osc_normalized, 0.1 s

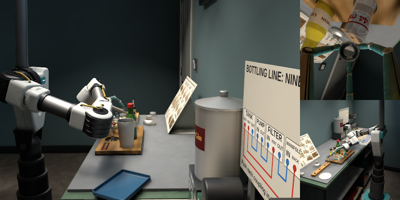R 431 257 111, 50 74 -45, -79 61 12, 51, tips 0 -34 199, 28 14 198, -28 14 198. Base. Camera 615 -1276 481, -2 98 -19, 100 2 -2

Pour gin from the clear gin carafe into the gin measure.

[-0.001, -0.005, 0.011, 0.025, -0.019, 0.000, 0.58, 0.000, 0.000, 0.000, 0.006, 0.000, 0.000, 0.000, 0.000, 0.000, 0.000, 0.000, 0.000]
